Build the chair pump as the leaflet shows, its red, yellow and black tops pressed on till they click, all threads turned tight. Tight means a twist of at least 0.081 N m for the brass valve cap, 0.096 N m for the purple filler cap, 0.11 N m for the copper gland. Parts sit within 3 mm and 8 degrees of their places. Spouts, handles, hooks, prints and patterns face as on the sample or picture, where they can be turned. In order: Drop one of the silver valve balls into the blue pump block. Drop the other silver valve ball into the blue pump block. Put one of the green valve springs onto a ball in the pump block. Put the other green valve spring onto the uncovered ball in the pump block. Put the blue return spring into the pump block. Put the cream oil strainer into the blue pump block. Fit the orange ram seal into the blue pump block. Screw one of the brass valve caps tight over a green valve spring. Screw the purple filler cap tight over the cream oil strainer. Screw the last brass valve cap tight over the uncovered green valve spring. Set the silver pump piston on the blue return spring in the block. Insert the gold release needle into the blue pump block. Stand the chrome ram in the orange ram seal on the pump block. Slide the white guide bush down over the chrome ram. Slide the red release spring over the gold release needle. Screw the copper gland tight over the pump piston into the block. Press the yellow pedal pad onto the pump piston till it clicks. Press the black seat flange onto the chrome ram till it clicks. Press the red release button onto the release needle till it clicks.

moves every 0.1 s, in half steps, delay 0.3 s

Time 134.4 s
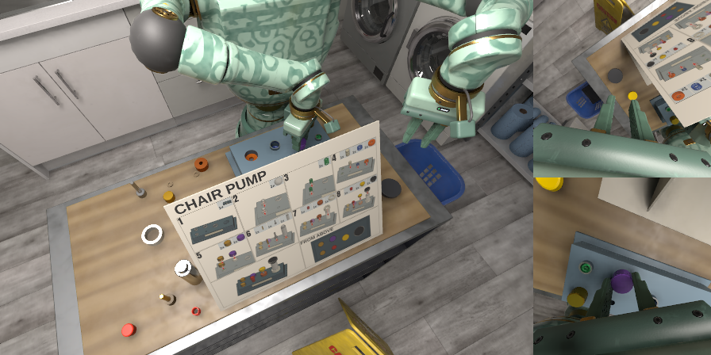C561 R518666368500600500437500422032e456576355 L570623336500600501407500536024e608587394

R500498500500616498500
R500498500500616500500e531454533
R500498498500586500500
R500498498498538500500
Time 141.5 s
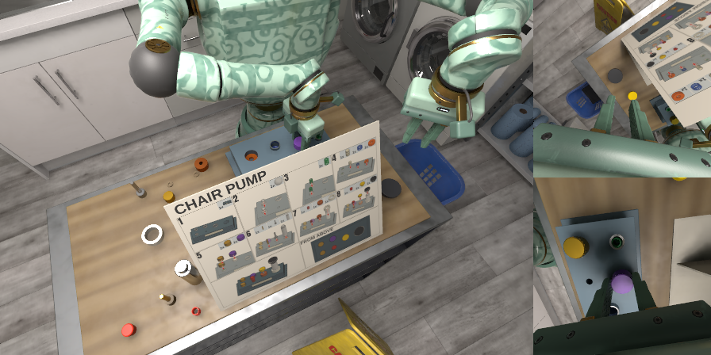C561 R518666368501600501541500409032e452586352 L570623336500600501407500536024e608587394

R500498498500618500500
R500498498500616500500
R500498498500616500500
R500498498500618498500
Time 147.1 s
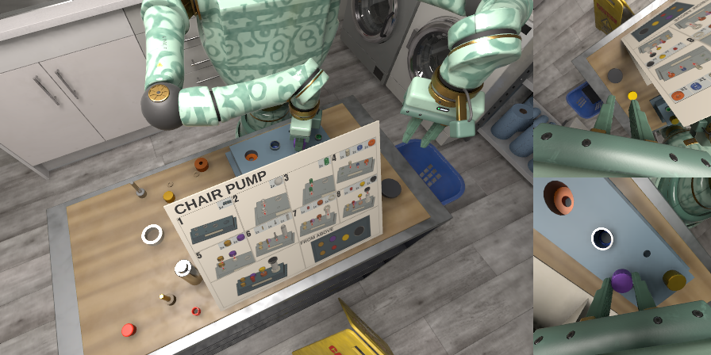C561 R518666368501600500528499596031e447609351 L570623336500600501407500536024e608587394

R500500496500620500500
R500500496500618500500
R500500496498618500500
R500500496498618500500
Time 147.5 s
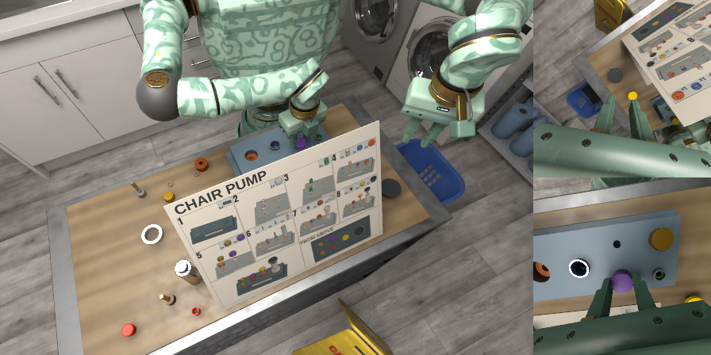C561 R518666368500600501592499539031e448601350 L570623336500600501407500536024e608587394

R500500496500618500500
R500500496500618500500
R500500496498618500500
R500500496498620500500
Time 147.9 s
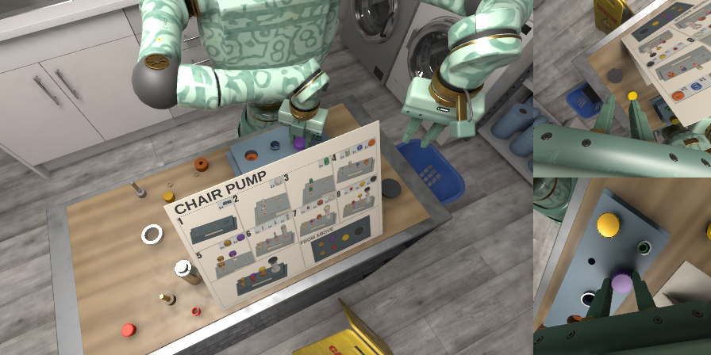C561 R518666368500600501589500453031e450593351 L570623336500600501407500536024e608587394

R500500496500620500500
R500500496500618500500
R500500496500618500500
R500500498500618500500
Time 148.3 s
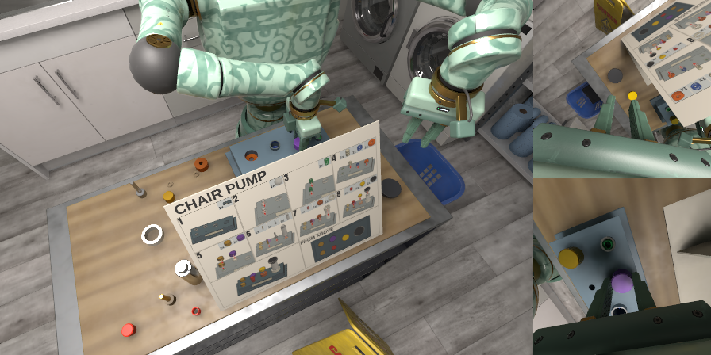C561 R518666368501600501520501402031e452585352 L570623336500600501407500536024e608587394

R500500498500620500500
R500500498500620500500
R500500498500616500500
R500500498500616500500
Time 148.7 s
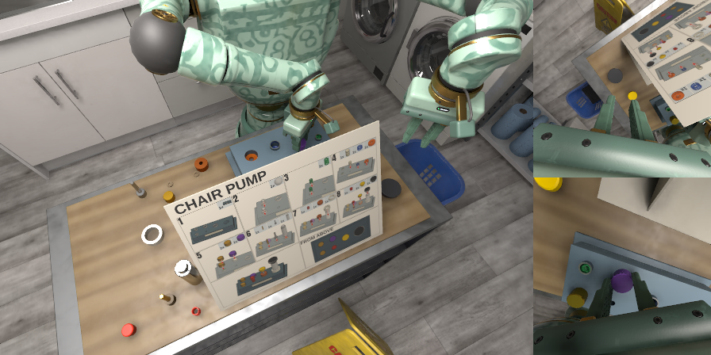C561 R518666368500600500437501423031e456576355 L570623336500600501407500536024e608587394

R500500498500618500500
R500500498500602500500
R502500498498560500500
hold
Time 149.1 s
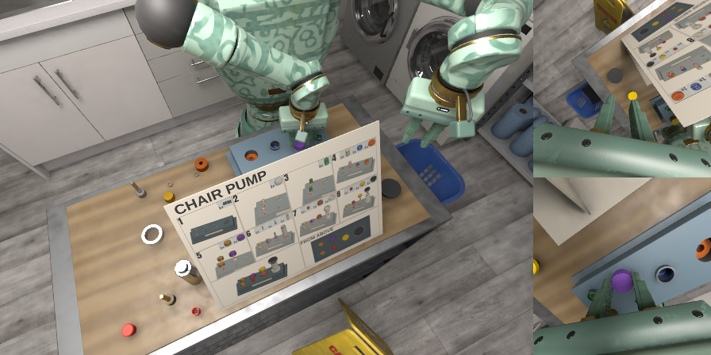C561 R518666368500600501400500501031e461567360 L570623336500600501407500536024e608587394

R500500500500496500500
hold
hold
hold
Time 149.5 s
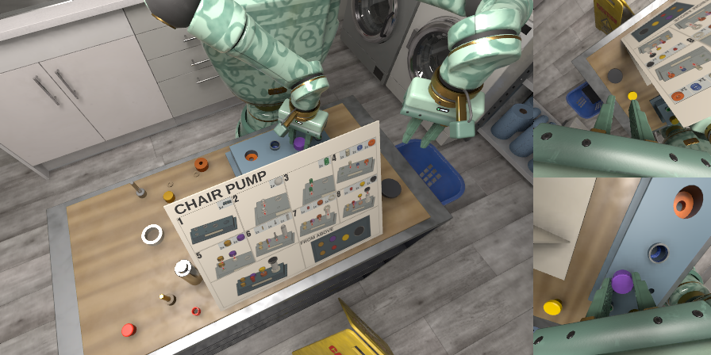C561 R518666368500600500411500545032e465562363 L570623336500600501407500536024e608587394

hold
R500500502500538500500
R500500502500572500500
R502500500500564500500
R502500500500540500500
